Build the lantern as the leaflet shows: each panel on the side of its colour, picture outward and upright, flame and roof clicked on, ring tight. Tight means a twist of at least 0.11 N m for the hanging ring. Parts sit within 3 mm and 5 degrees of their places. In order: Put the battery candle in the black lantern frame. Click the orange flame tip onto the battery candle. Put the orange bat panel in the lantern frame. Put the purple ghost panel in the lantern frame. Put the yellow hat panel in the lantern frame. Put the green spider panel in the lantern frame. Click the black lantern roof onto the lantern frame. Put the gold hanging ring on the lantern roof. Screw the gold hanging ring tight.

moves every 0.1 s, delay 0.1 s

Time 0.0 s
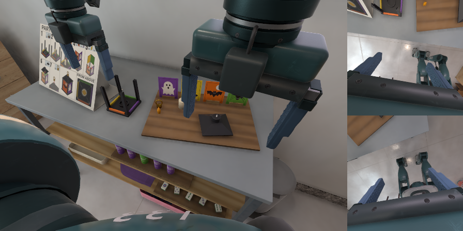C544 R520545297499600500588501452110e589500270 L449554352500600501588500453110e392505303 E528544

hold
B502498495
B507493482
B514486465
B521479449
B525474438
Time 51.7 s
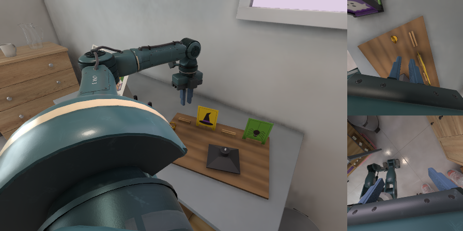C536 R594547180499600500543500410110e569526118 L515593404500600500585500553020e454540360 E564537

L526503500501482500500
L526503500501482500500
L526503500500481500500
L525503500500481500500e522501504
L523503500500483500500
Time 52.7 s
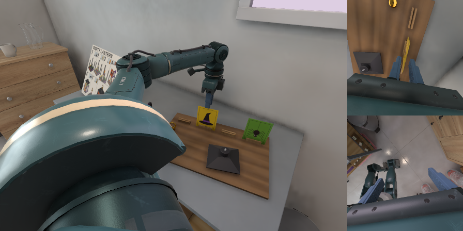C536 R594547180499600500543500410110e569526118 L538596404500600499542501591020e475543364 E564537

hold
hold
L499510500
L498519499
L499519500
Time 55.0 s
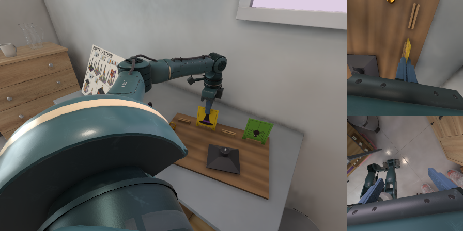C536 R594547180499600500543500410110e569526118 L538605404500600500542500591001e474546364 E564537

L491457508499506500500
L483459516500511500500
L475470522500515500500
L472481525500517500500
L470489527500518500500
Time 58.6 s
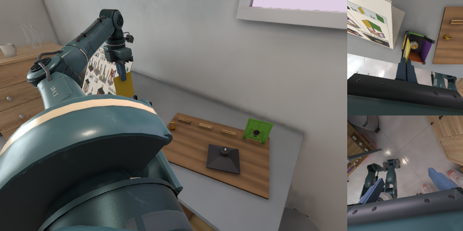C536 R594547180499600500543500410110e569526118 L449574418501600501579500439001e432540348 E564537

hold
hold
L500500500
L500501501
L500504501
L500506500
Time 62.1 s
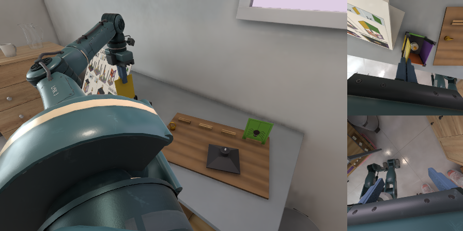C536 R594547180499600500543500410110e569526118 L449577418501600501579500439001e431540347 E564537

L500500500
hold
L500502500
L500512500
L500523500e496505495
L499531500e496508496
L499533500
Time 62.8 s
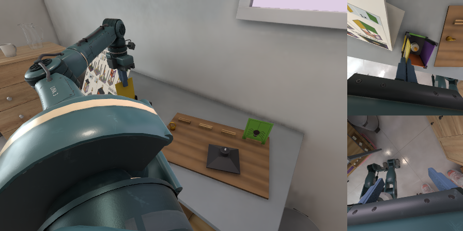C536 R594547180499600500543500410110e569526118 L449582418501600501579500439001e430541347 E564537

L499534500
L500533500
L500530500
L499525500
L499517500
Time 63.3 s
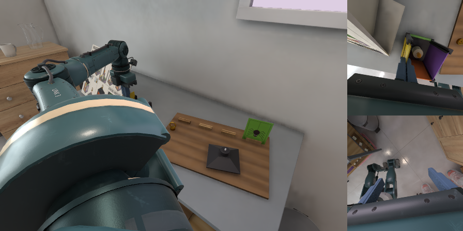C536 R594547180499600500543500410110e569526118 L449599418501600501579500439001e429543346 E564537

L500511500
hold
hold
L500501500
hold
L500501500500500500515
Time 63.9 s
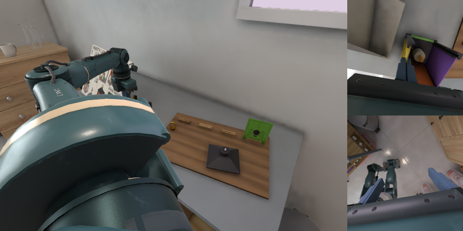C536 R594547180499600500543500410110e569526118 L449604419501600501579500439001e429544346 E564537

hold
hold
hold
hold
hold
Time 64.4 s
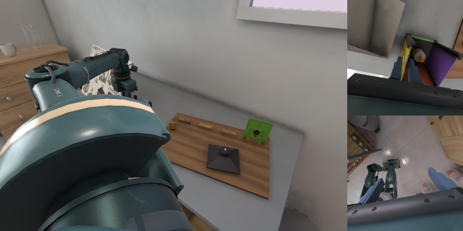C536 R594547180499600500543500410110e569526118 L449605418501600501579500439016e429544346 E564537

hold
L501483500
L505466499500502500500
L517460495500505500500
L531465492500509500504
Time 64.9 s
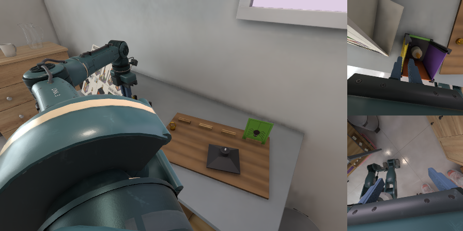C536 R594547180499600500543500410110e569526118 L450595418501600501578500438016e429543345 E564537

L544479489500512501500
L552494486500514501500
L555502485499515500500
L555504485499516500500
L555504486499516500500
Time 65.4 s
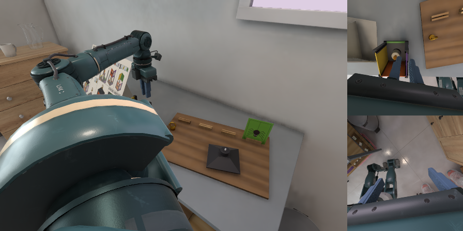C536 R594547180499600500543500410110e569526118 L475588411501600501561500421020e432541348 E564537

L555504485500516500500
L555504485500516499500
L554504485499515499500
L555504486499515500500
L555503486500516500500
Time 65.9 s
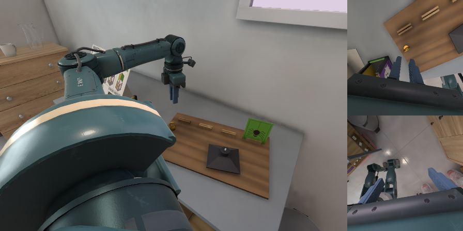C536 R594547180499600500543500410110e569526118 L504590404501600500537500407020e444539356 E564537

L555503485500516500500
Re500500500 L555504485500515500500e538494512
L555504486500515500500
L555502486500516499500
L554504485500516500500
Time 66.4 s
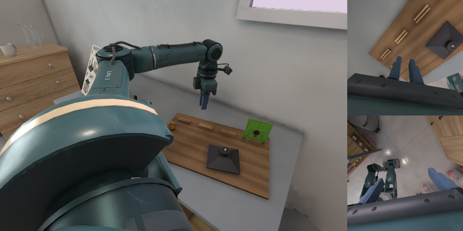C536 R594547180499600500543500410110e569526118 L533592396500600500509500400020e463537363 E564537

L554504485500515500500
L555504485500515500500
L555503486500516500500e551498497
L555503486500516500500e552498493
L554503486500515499500e553499490
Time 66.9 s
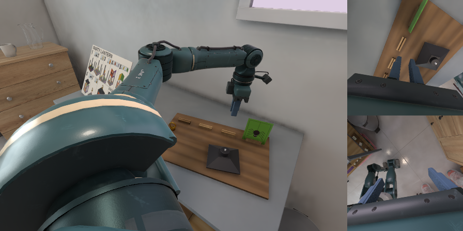C536 R594547180499600500543500410110e569526118 L562594388499600500480500402020e489537364 E564537

L550504486500514499500
L543503488500512500500
L530502492500509500500
L518501495500505500500
L508501498501502499500
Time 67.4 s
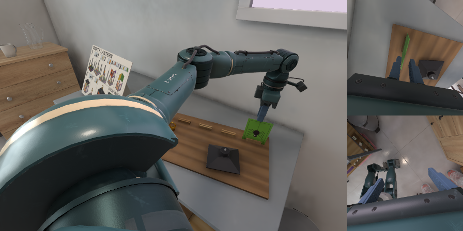C536 R594547180499600500543500410110e569526118 L584596382499600500459499409020e513538357 E564537

hold
hold
L500509502
L500518503
L500520502
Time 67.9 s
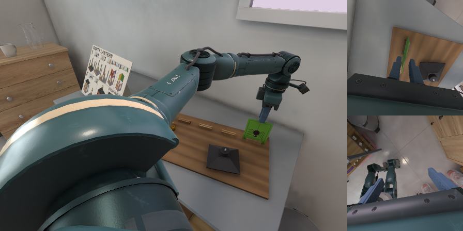C536 R594547180499600500543500410110e569526118 L585598382500600501458500409020e515538356 E564537

L500515500
L500510500
L500507500
hold
hold
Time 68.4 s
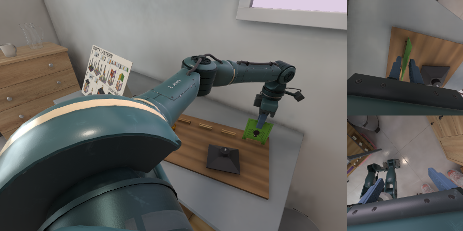C536 R594547180499600500543500410110e569526118 L585605383500600500459500409020e515542355 E564537

L500500500500500500480
hold
hold
hold
hold
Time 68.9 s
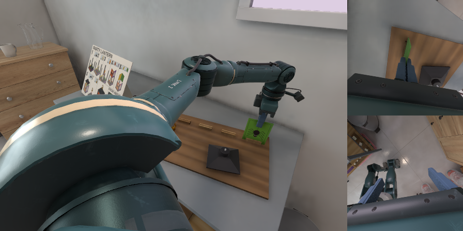C536 R594547180499600500543500410110e569526118 L585605383500600500459500409001e515542355 E564537

hold
L500483500500499500500
L498467501500497500500
L490458504500492500500e487478505
L480462507501487500500
L474472509500483500500
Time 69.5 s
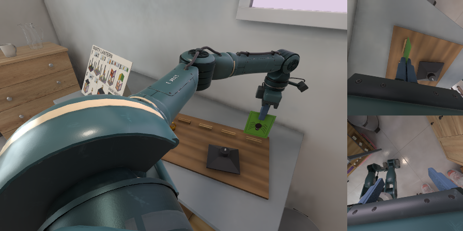C536 R594547180499600500543500410110e569526118 L583593383500600500463500407001e513537357 E564537

L472483509500481500500
L472491509500480501500
L472494508500480501500
L473495508500481500500
L472495509500481500500
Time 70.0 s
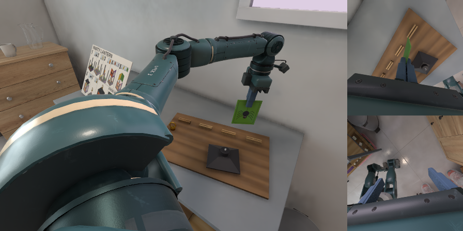C536 R594547180499600500543500410110e569526118 L569584387499600500497500400001e499533362 E564537

L472495509500480500500
L472495509500480500500
L472495509500481500500
L472496509500481501500
L472496508500481501500e479498501
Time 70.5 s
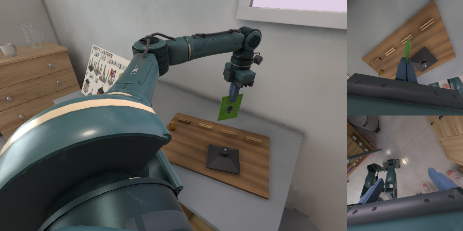C536 R594547180499600500543500410110e569526118 L554582392500600500532500405001e485533364 E564537

L472495509500480500500e477498500
L472495509500480500500e476501499
L472495509500481500500e479500499
L473496508500481500500e478502498
L472495508500481500500
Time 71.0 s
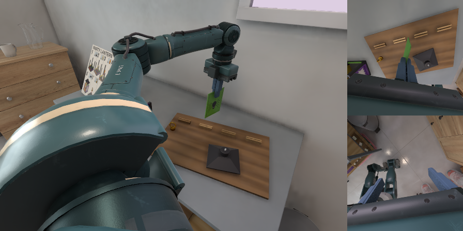C536 R594547180499600500543500410110e569526118 L540579397500600500563500422001e473533364 E564537

L472496509499481501500
L472495509499481501500
L472495509500480500500
L472495509501480500500
L472495509500481500500
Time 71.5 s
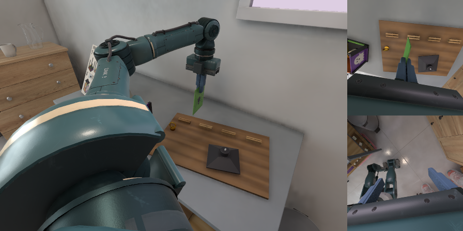C536 R594547180499600500543500410110e569526118 L525577401500600499586499450001e462535362 E564537

L473495508500481500500
L472495508500481501500
L472495509500481501500
L473495509500480500500
L472496509500480500500
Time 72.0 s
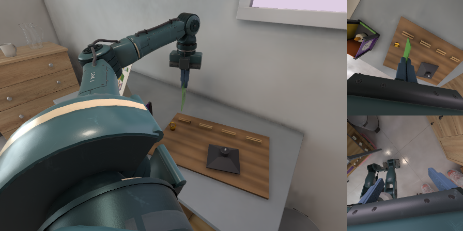C536 R594547180499600500543500410110e569526118 L510574406500600499599500483001e454537360 E564537

L472495509500481500500
L472495509500481500500
L473495508500481500500
L472495509501480500500
L472495509501480501500
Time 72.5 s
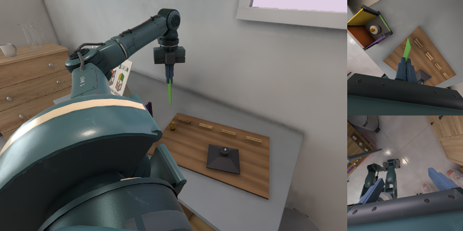C536 R594547180499600500543500410110e569526118 L495572411501600498598499519001e448538357 E564537

L472496509500481501500
L473496509500481500500
L472495508500481500500
L472495508500481500500
L473495509500481500500
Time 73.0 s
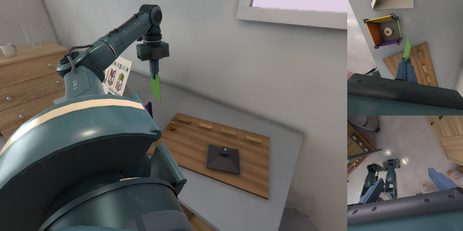C536 R594547180499600500543500410110e569526118 L481570415501600499585499552001e443540355 E564537

L473496509501480500500
L473499509501481501500e497504498
Re500501499 L478509507500485501500e496506498
L486518504500490500500
L494514502
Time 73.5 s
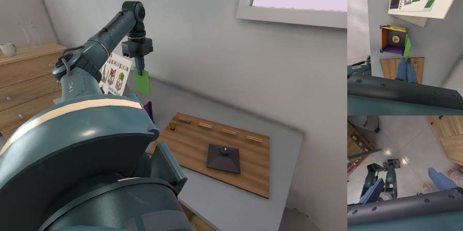C536 R594546180499600500543500410110e569526118 L467569420501600499564500577001e442541354 E564537

L497506500
hold
hold
L501503501
L501506501
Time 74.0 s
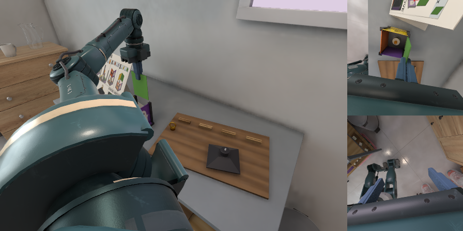C536 R594547180499600500543500410110e569526118 L465573420502600500561499580001e440542353 E564537

L501505500
L500502500
hold
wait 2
L500501500
L500504500
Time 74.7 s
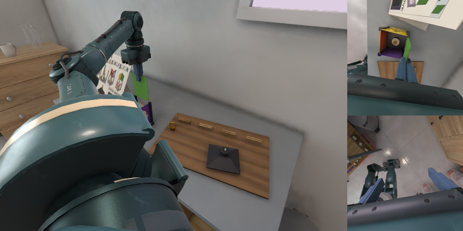C536 R594547180499600500543500410110e569526118 L465575420502600500561499580001e440542353 E564537

L500506500
hold
L500501500
hold
hold
L500512500
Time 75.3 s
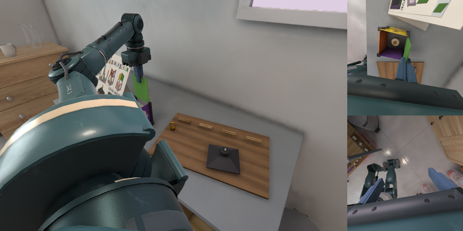C536 R594547180499600500543500410110e569526118 L465577420502600500561499580001e439542353 E564537

L500524500
L499532500
L499534500
L500534499
L500533499
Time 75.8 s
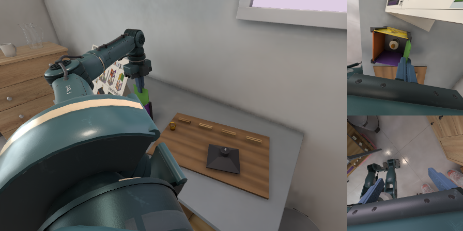C536 R594547180499600500543500410110e569526118 L465591421501600500561499580001e437543352 E564537

L500530500
L500525500
L500517500e500504499
L500511500
L500505500
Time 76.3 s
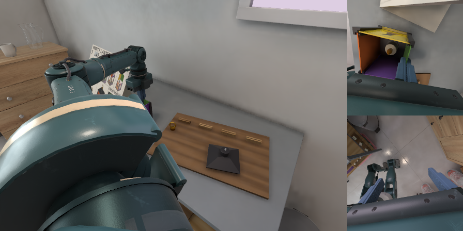C536 R594547180499600500543500410110e569526118 L466604420502600500561499580001e437544351 E564537

hold
hold
L500500500500500500515
hold
hold
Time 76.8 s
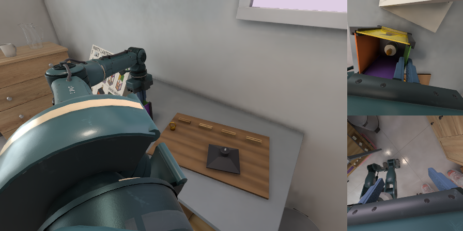C536 R594547180499600500543500410110e569526118 L466604420502600500561499580012e437545351 E564537

hold
hold
hold
L501484500
L503468498500501500500
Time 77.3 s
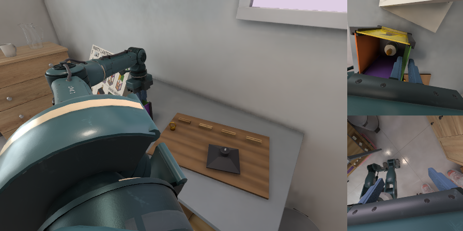C536 R594547180499600500543500410110e569526118 L465604420501600500561499580016e437545351 E564537

L514463489500506500500
L526469481500510500536
L536484474500514500500
L541500469499517501500
L543510467499518501500e501503500
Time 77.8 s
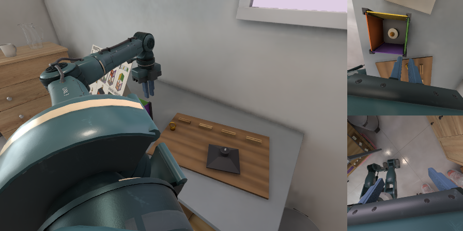C536 R594547180499600500543500410110e569526118 L477590412502600500573499569016e435544350 E564537

L544512467499518500500
L544512467499518499500
L544512466499518500500
L544512467500518500500
L544512467500518499500
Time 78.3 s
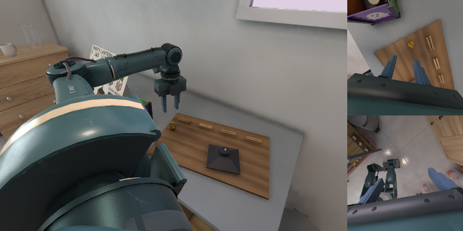C536 R594547180499600500543500410110e569526118 L500596394500600500591500541046e438544352 E564537

L543511467499517499500
L543511468499517500500
L544511468500518500500
L544512467500518500500
L543511467500518499500
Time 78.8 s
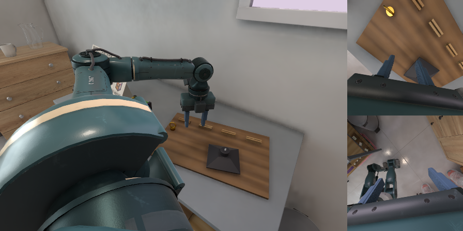C536 R594547180499600500543500410110e569526118 L523602377500600500600500510052e449540358 E564537

L543511468499518499500e539491511
L541510469500517500500e541491509
L538509472500515500500e540493507
L528507479500511499500e529498504
L517505487500507499500e519497501
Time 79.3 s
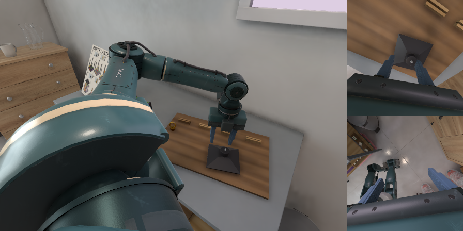C536 R594547180499600500543500410110e569526118 L545607361499600500598501480052e470536364 E564537

L508502494e508499501
L503500498500501500500e503500500
L500500500
hold
L500501500
